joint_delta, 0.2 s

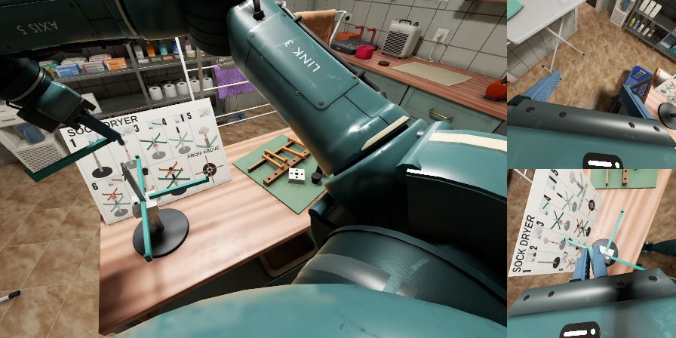R joints 116 4 -111 68 -79 104 131, 531 -87 325, 11 -46 -88, -97 -25 0, 8. L joints 59 121 -54 138 -108 44 47, 375 445 327, 76 14 -63, 18 -98 0, 110. Torso joints 471. Base. Head -43 44. Camera 89 -57 553, 53 -50 -69, -69 -73 0

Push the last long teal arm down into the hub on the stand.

R471409473391544509569492 L500500499501498499501500 T501 B500500500
